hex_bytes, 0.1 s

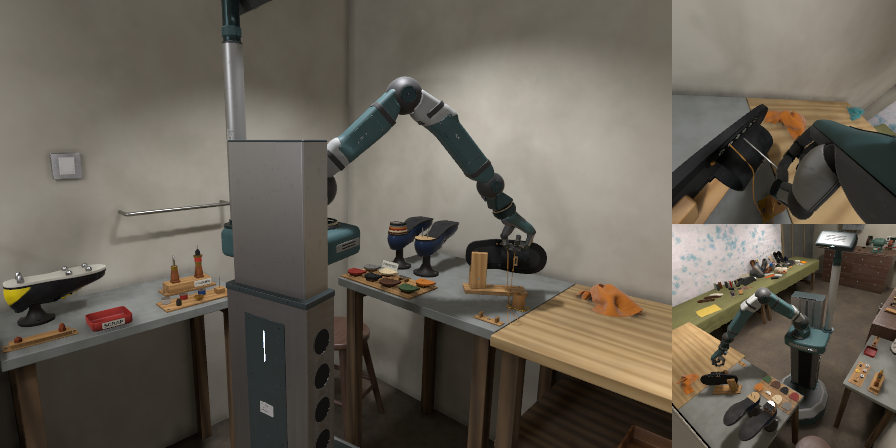R 545 336 1259, -5 98 21, 98 9 -17, 0, tips 18 39 106, 19 51 108, 6 45 63. Base. Camera 495, 0 19 98, 100 0 0

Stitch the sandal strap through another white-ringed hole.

80281B7F47F67B87B3FFF800800800800800800800800800800800800
